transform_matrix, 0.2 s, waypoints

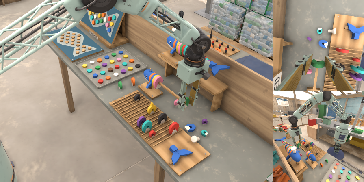R 694 -697 104, 0 2 -100, -87 49 1, 51. Base. Camera -346 -917 1027, 70 33 -63, 43 -90 0
matrix: -0.486 -0.874 -0.001 0.694 -0.874 0.486 0.016 -0.697 -0.013 0.009 -1.000 0.104; gripper: 0.051
base: 0.000 0.000 0.000

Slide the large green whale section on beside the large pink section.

matrix: -0.485 -0.875 -0.001 0.709 -0.875 0.485 0.018 -0.670 -0.015 0.010 -1.000 0.105; gripper: 0.042
